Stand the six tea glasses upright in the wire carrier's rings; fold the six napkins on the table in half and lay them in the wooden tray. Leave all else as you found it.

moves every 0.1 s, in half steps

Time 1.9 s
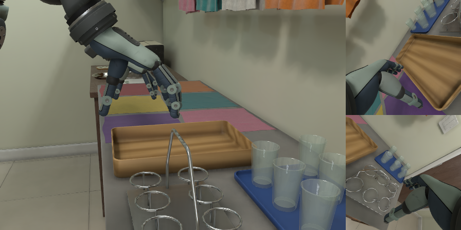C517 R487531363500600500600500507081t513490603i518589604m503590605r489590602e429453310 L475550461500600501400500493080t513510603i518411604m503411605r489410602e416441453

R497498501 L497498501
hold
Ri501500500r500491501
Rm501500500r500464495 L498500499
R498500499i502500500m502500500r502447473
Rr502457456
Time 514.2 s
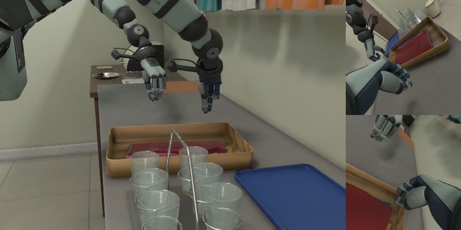C517 R521559461500600500524500597009t512528604i520550605m505550605r492534555e471472399 L484559493500600500441500580007t513470604i520450605m505451605r492466556e422469542

R493512538500518500500 L549512574500478500500
R492512537498518499500 L550512572500478500500
R492510537499518497500 L550510572500478500500
R492510537501520498500 L550510572500478500500e511534513
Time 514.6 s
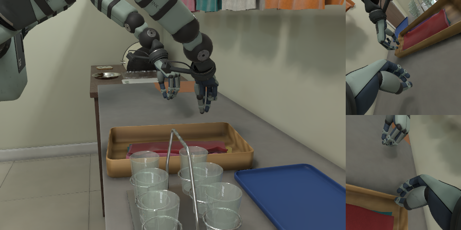C517 R520562471500600499539501592009t512528604i520550605m505550605r492534555e471472406 L496563511500600499427500568007t512471604i520450606m505450605r492466556e423474545

R493512535500520500500 L548510571501478498500
R493510531500516500500 L541510563501482498500
R493506526501512498500 L534508551500484500500
R493504519501510498500 L525504536500488500500
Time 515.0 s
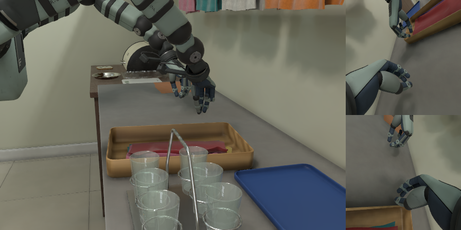C517 R519565478500600500550500587009t512528604i520550605m505550605r492534555e471473412 L506565526500600499418500557007t512471604i520450606m505450605r492466556e425480547

R495504511500508500500 L516502524501492498500
L509500512501496498500
hold
hold
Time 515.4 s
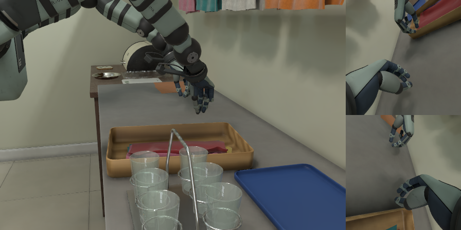C517 R519565480500600500553500585009t512528604i520550605m505550605r492534555e471474413 L508566529500600499416500554007t512471604i520450606m505450605r492466556e426482547

hold
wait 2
R498500496 L498498496
L499498495
hold
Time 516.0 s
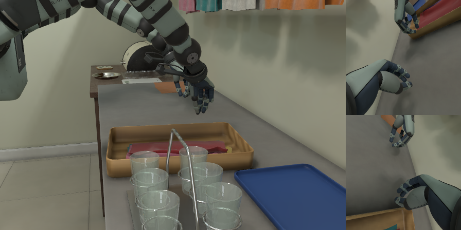C517 R519565479500600500553500585009t512528604i520550605m505550605r492534555e471474413 L508566529500600500416500554007t512471604i520450606m505450605r492466556e426482547

hold
hold
B500502500
B500506500
R498498499 B501513500
